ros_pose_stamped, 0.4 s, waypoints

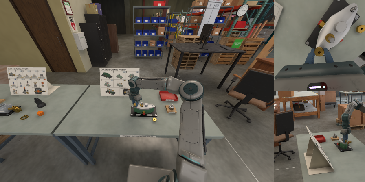R 561 229 90, 3 -1 -100, -69 -73 -1, 30. Camera 10 159 648, 80 8 -60, 10 -99 0
pose: {position: {x: 0.5606, y: 0.2294, z: 0.0903}, orientation: {x: 0.929, y: -0.369, z: 0.014, w: 0.002}}
gripper: {position: 0.0305}

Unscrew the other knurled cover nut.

pose: {position: {x: 0.5606, y: 0.2304, z: 0.0891}, orientation: {x: 0.999, y: 0.051, z: 0.007, w: 0.011}}
gripper: {position: 0.0225}
